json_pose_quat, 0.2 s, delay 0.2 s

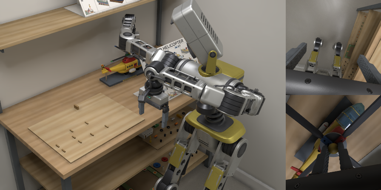R -167 -721 158, -2 -1 -100, -79 62 0, 21. L 403 2 321, 0 0 -100, 0 -100 0, 110. Base. Camera 1305 817 1200, -61 -59 -54, -70 71 2
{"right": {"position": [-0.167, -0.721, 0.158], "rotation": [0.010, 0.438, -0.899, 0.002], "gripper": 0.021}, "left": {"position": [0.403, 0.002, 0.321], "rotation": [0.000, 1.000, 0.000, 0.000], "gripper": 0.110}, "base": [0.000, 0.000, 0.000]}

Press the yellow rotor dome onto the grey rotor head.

{"right": {"position": [-0.167, -0.720, 0.158], "rotation": [0.011, 0.438, -0.899, 0.004], "gripper": 0.000}}
